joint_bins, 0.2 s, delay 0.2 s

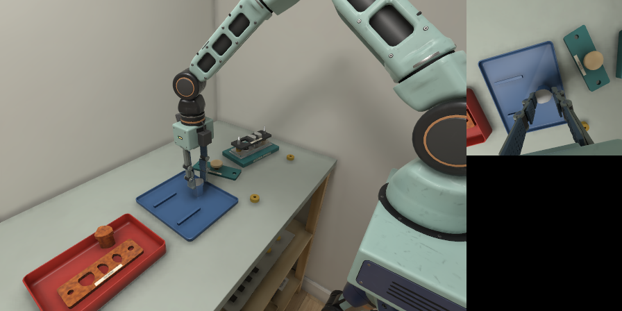R joints 15 48 27 96 -28 44 28, 551 42 63, -1 0 -100, -3 -100 0, 38. Torso joints 433. Base. Camera 98 471 514, 51 -68 -52, -80 -61 1

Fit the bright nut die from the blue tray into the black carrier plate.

133 119 130 127 135 136 128 57 128 128 128 128
